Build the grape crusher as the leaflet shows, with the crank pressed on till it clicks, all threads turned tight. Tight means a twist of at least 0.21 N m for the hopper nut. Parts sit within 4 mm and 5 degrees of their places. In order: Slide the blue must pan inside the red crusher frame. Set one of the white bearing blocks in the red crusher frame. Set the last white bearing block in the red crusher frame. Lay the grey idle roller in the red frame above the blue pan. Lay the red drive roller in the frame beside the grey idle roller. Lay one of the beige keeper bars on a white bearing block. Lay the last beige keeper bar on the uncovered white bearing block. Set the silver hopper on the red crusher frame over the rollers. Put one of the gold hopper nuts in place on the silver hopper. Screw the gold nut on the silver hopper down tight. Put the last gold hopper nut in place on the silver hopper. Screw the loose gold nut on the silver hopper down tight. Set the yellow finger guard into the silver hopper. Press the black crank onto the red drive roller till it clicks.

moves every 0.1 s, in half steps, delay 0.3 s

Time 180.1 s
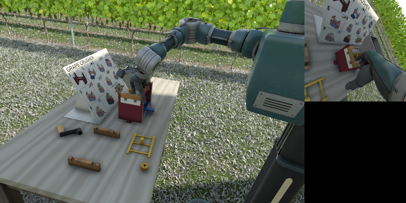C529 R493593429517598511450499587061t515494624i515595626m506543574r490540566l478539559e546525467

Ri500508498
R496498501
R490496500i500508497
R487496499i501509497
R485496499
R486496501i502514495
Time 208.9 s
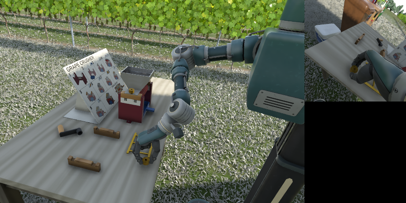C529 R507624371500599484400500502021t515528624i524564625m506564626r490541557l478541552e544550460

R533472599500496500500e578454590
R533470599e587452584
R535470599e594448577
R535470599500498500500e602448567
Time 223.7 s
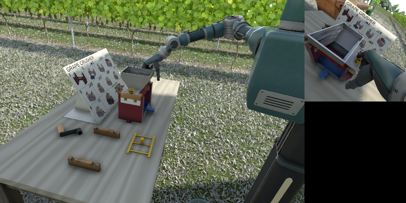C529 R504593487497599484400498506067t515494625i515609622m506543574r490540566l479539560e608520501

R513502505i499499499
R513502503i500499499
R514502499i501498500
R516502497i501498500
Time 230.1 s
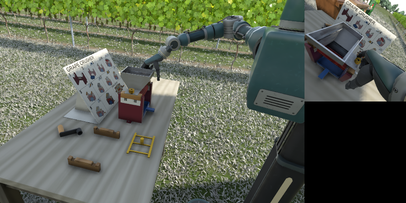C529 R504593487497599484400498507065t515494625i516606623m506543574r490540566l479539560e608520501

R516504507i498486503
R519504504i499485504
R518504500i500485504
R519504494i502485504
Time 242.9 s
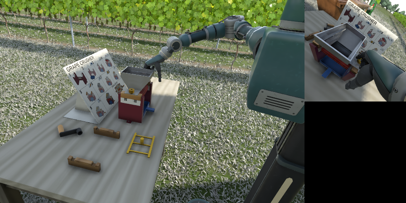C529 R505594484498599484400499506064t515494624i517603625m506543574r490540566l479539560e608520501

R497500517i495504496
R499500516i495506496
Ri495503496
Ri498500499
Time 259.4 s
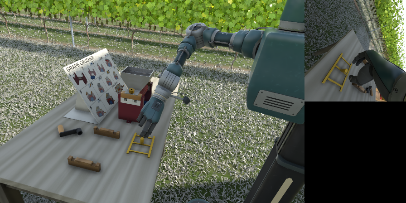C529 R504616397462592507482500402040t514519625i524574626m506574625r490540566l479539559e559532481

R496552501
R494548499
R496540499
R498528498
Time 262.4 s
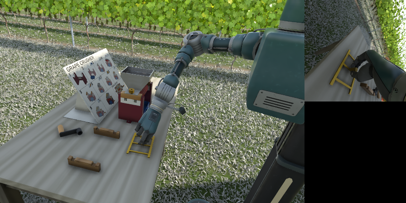C529 R502629397462592506483500401009t515534624i524556626m507559625r490540560l479540554e558541479

R499408496500514500500r500501498l500501498
R501396496500520500500t501511497i499494498m499495498
R501392496500524500500t502512497m499494498
R499392496500524500500r499501499l500501499
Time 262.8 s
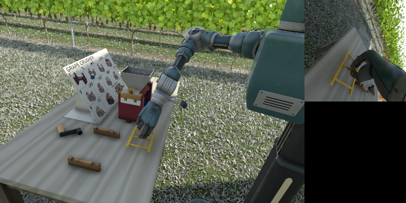C529 R502616397462592509478500402009t515534624i524556626m507559625r490541558l479540552e560534481

R500392498500524500500t502512496
R500392498500524500500t501512496m500494497e507436503
R500392498500524500500
R498392500500526500500
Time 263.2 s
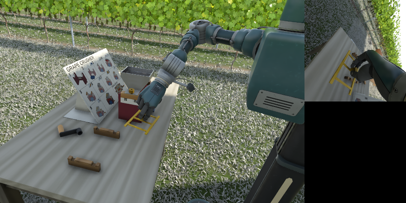C529 R502593397464592515461500408008t515535625i524556626m506559626r490542556l478542551e562525484

R498394502500530500500
R498404509500534500500e508436488
R497424513502536500500
R494450522500536500500
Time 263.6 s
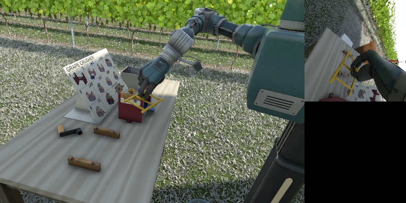C529 R502570399468592521444499417008t515535624i524556626m506559625r490542556l478542551e564511483

R494478530500536500500
R492494540500538500500
R491500547502538500500
R489500555502538500500
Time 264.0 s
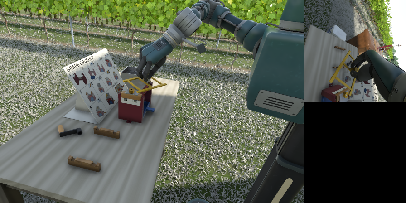C529 R501559404475592529424499435008t515535624i524556626m506559625r490542556l478542551e565503481

R486500562500536500500
R486500572500536500500e524498516
R486500581500536500500e526498515
R483500587502538502500e526502517
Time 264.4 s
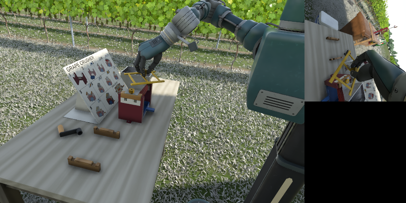C529 R498559416484592535409499459008t515535624i524556626m506559625r490542556l478542551e567503483

R482502592502538500500e524508517
R481502594500536500500e524510517
R481504598500536500500e524510517
R483504595502534500500
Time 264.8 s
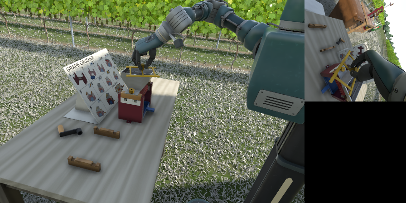C529 R495559435494592538401499485008t515535624i524556626m506559625r490542556l478542551e573503487

R483502587502532500500
R486506570502526502500
R489512555502520502500
R493518536500514500500
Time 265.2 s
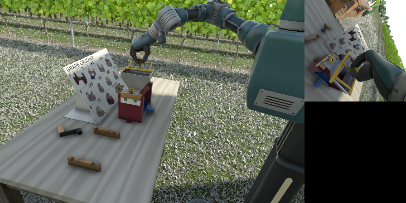C529 R491560456504592538401500510008t515535624i524556626m506559625r490542556l478542551e577505490

R497524515
R500520500
R501508496502500502500
Rt500511496r500501500
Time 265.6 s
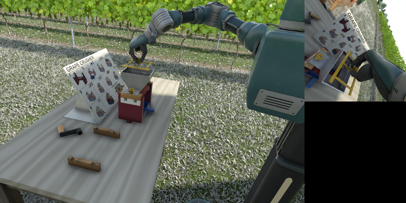C529 R490564465508593537402499521008t515535624i524556626m506559625r490542556l478542551e577508491

hold
hold
hold
hold
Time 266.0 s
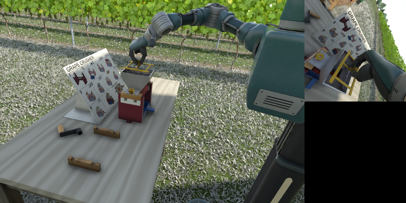C529 R490565465507592538402499521008t515535624i524555626m506559625r490543556l478542551e577509491

hold
R502500498498498500500
R502500498495494503500
R502500498493492506500
R502500500493492507500e520506510
R500502498493494506500
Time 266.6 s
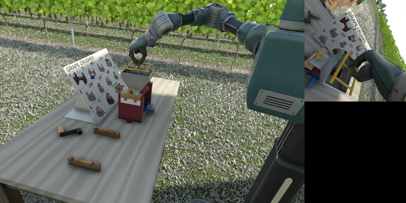C529 R489565465506593536402498519008t515535624i524555626m506559625r490543556l478542551e578509492

R500506498496496503500
R500510498
R499510496
R502508498
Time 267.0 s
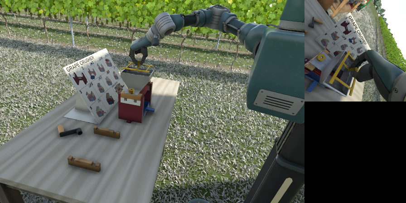C529 R489566465501595532401496515008t515535624i524555626m506559625r490543556l478542551e582510493

R502510498
R502510498
R501510496
R501508496
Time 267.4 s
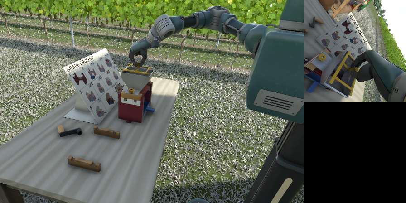C529 R489569465500595532401495515008t515535624i524555625m506559625r490543556l478542551e581512493

R502508498
R502508498
R502510498
R501510496
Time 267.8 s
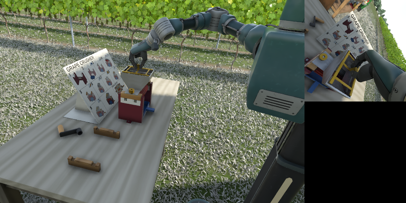C529 R489571465501595532401496515008t515535624i524555626m506559625r490543556l478542551e581513494

R499510496
R499508496
R502508498
R502508498
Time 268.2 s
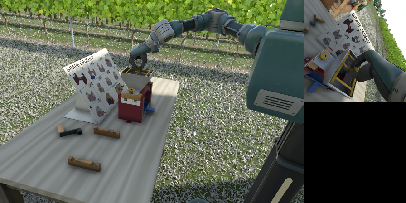C529 R489573465501595532401496515008t515535624i524555625m506559625r490543556l478542551e581514494

R502510498
hold
R501502496
hold
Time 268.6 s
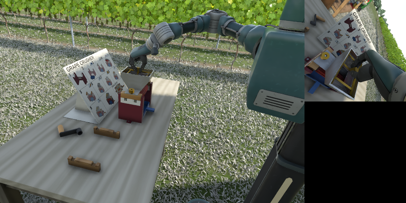C529 R489575465501595532401495515008t515535624i524555625m506559625r490543556l478542551e581515494

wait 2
R500504498t500506498i499498499m500496498
Rt501500500i500500501m500499500
R502502498t500499500i500501500m500501500
Rt500499500i500502500m500502500
R502498498t500498500i500502499m500503500
R502492498t500498500i500503500m500503500
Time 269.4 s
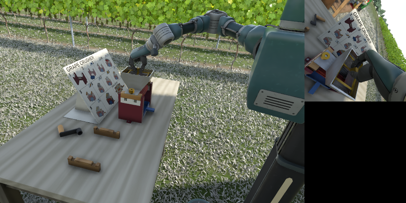C529 R489576465500595532401495515010t515533624i524556626m506559625r490543556l478542551e580515494

R501476496t500492500i500511500m500508500r500498503l500499503e502484498
R501460496t500489500i500515500m500511500r500497504e504476497
R499450506497498496500t500492500r500498507l501498506
R498452521493498493500l501499503
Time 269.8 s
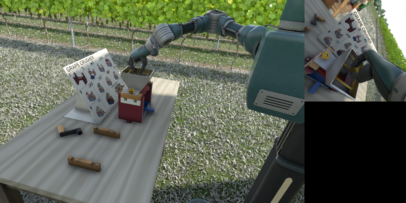C529 R489575465501595532401496515016t515531624i524559626m506563625r490543556l478542551e581514494

R496460531493498493500r500500504l500500503
R498472531494496493500l500500502
R499484516r500500502
R501494504498500498500r500500502
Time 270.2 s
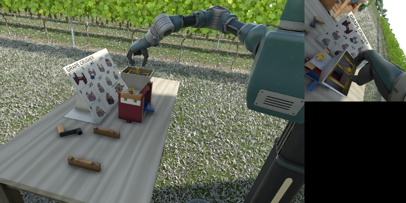C529 R489566468503596529401499514037t514521624i524573625m506573625r490540563l478540556e583510494

Rl501500501
hold
R501500496
Rl500499501
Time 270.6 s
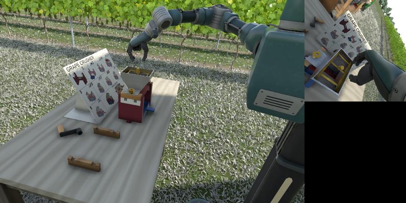C529 R489563472505596527401502513037t514521624i524573625m506573625r490540566l478540558e584510494

hold
R501500496
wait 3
B501500503
B506500513
B512500528
B518501543
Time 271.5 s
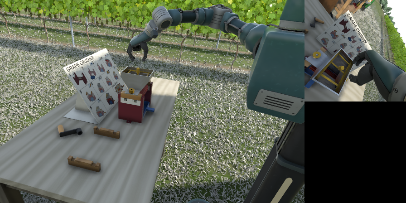C529 R489563471505596527401502513037t514521624i524573625m506573625r490540566l478539560e584510494

B523502556
B528502565
B531502571
B531503573
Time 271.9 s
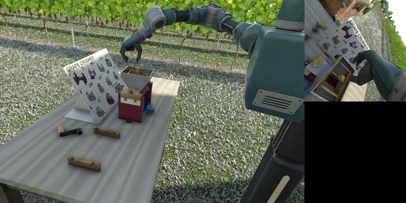C529 R475563462503596527400502503037t514521624i524573625m506573625r490540566l478539560e564510493

B531503573
B529503571
B527502565
B523502555
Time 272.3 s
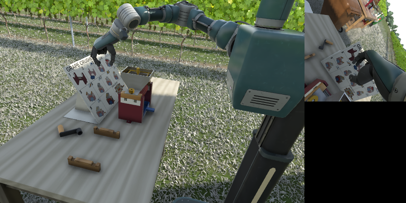C529 R447563437497596527402502482037t514521624i524573625m506573625r490540566l478539560e527510486

B519501543
R504498499 B513501530
B506500516
hold
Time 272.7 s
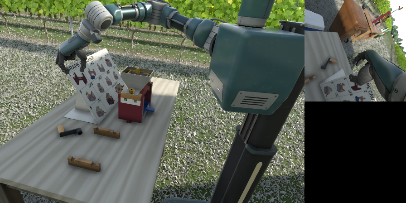C529 R428563411492596526406502465037t514521624i524573625m506573625r490540566l478539560e500510475

hold
hold
hold
hold
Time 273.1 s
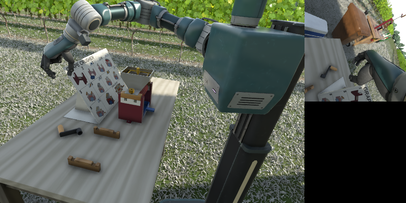C529 R425563404491596526408502461037t514521624i524573625m506573625r490540566l478539560e496510473

hold
hold
hold
hold
